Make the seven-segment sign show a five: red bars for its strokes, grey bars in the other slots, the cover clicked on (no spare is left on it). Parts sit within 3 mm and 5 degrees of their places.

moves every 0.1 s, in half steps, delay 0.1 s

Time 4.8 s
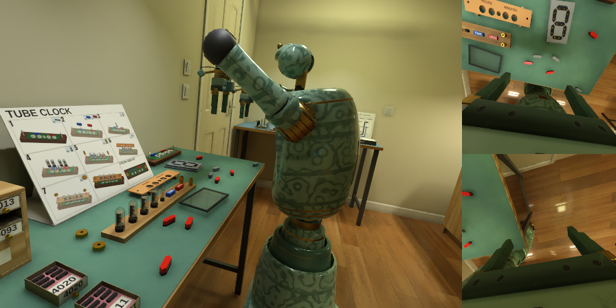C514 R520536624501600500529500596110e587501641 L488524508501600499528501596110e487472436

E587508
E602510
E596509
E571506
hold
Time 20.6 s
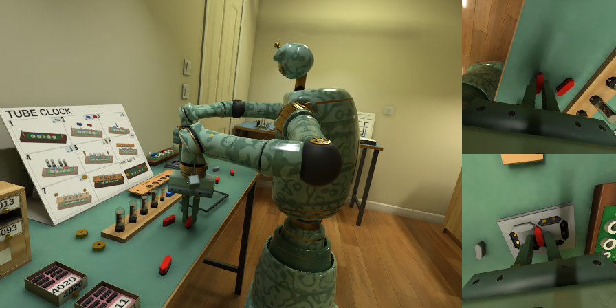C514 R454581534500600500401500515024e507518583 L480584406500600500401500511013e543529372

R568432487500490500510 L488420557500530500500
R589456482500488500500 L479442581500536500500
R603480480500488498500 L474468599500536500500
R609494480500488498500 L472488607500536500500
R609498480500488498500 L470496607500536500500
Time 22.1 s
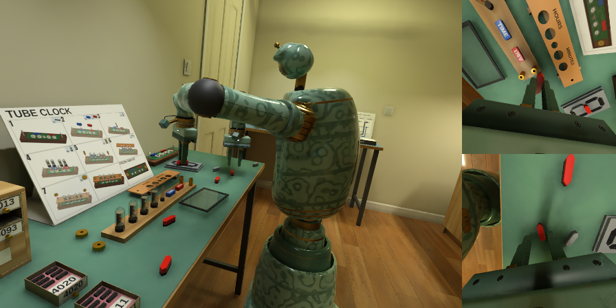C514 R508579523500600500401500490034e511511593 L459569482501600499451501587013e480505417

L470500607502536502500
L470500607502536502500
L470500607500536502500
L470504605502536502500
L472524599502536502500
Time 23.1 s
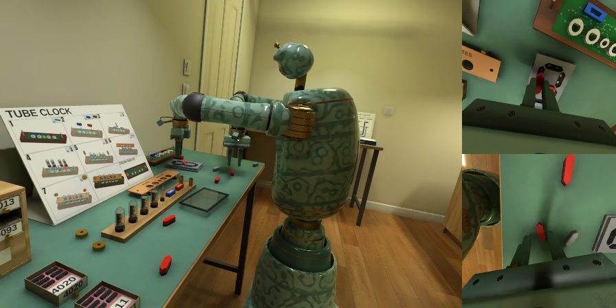C514 R508579523500600500401500490034e511511594 L447580526501600499513500599013e472518459

hold
hold
R496516506500498500500
R492532510 L500500498500500502500
R494528508 L498504502500500510500
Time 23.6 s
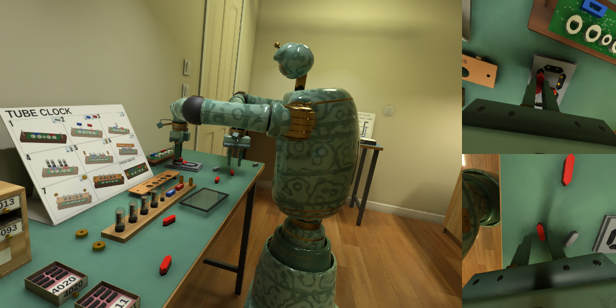C514 R508581523500600500401500489034e511512594 L447581526500600500515500599013e472518458

R498514502 L498510504503500516500
R500512500 L500514500503500514500
R502516498 L502516498
R500514500 L502512500
R500508500500500500475 L504506500500500498500
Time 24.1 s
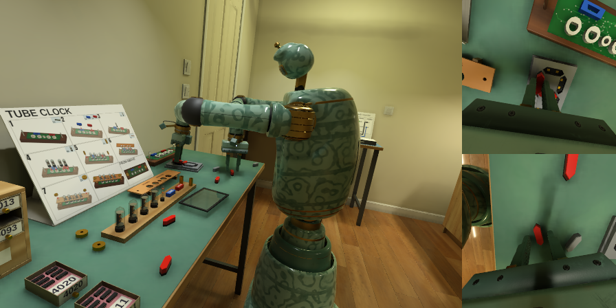C514 R507587524500600500401500489034e511518595 L447584526491600501515500599013e472520457

R502504500 L504508500498500490500
L502512500497500482500
L500510500
L500502500500500496500
R502500500500500500495
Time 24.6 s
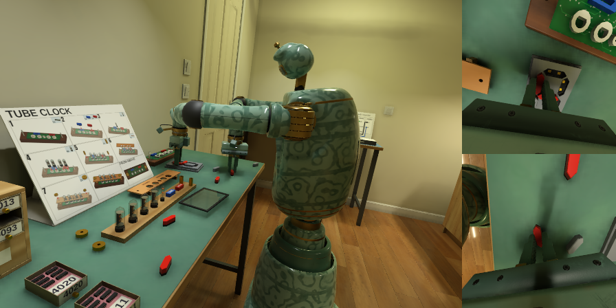C514 R507588524500600500401500489013e511518595 L447587526500600500515500599013e472521459

R502500500500500500504
hold
hold
L500500500500500500511
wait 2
L502498500
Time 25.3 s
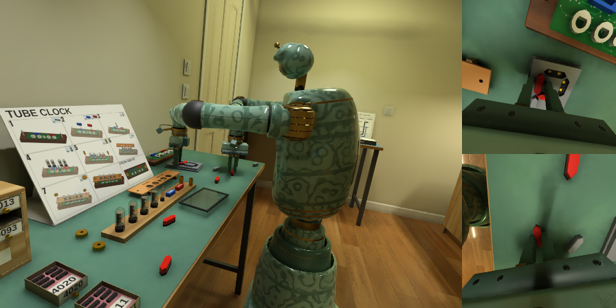C514 R507588524500600500401500489013e511518595 L447587526500600500515500599024e472522459

R500490500500498500500 L502478498500498500500
R500472500500492500500 L502444496500494500500
R498454500500484500500 L509422478500488500500
R492440502500472500500 L520422449500480500500
R478438507500464500500 L529440421500474500510
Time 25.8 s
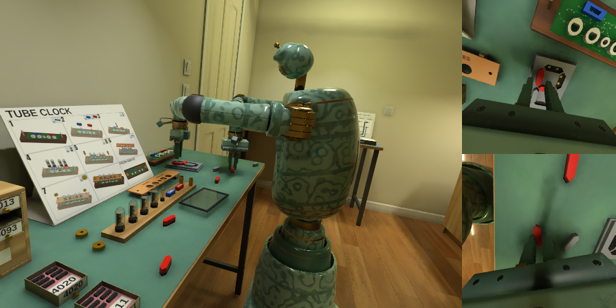C514 R506581525500600500402500481013e512512596 L448575523500600500508500600024e472512453

R462444512500462500500 L534466403500470498500
R451458516500462502500 L538488394500470498500
R441472518500464502500 L540498392498472498500
R437484521500464502500 L540500390498472498500
R433492523500462502500 L540500390500470498500
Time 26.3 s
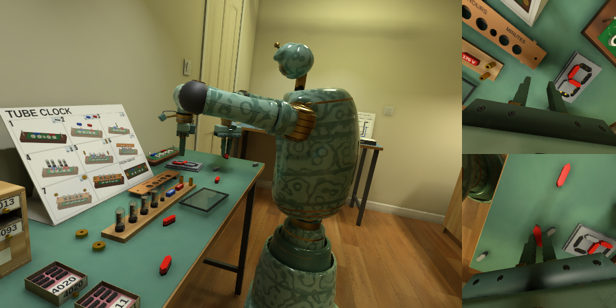C514 R494569528501600499414500448013e513511598 L457569497500600500482500598034e476506425

R433498523500462502500 L540500388500470498500
R433500521502462502500e496532494 L538502388498472498500
R433502521502462502500 L534502389498472498500
R433502523500462502500 L532502389498470498500
R433506523500462502500 L529500387498470498500
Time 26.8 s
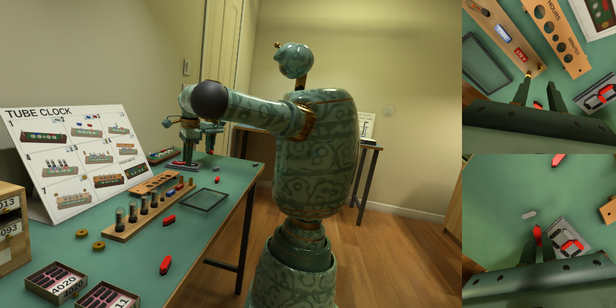C514 R476569534501600500438501422013e512518596 L467569468500600501457499590034e492508397

R435514521500464502500 L525500387498470498500
R443526516500464504500 L523502385500470498500
R457538514500462504500 L519502385500472500500
R472540509500462502500 L517500385498472500500
R486534503500462502500 L515500385498470498500
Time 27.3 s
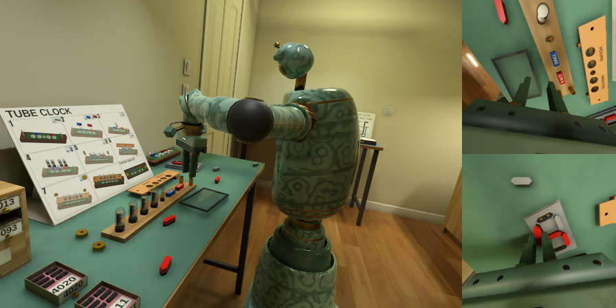C514 R462575540501600500468500405013e511528592 L473569439500600501435499576034e517516378

R496524500500470502500 L511500383498470498500
L507502382498470500500
L505500382498470500500e573530485
L503500384498472500500e564528489
L501500384498472500500e550522494
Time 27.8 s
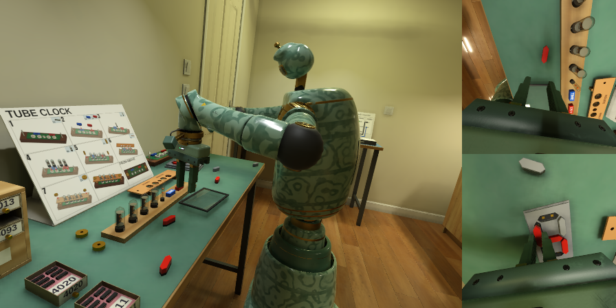C514 R461580540501600500485500401013e511531591 L475569412500600501418500558034e535523373

L499500382498470498500e540516496
L499502382498470498500e528512499
L499502384498470500500e522508499
L501510386498472500500e514512501
L499526388498472500500
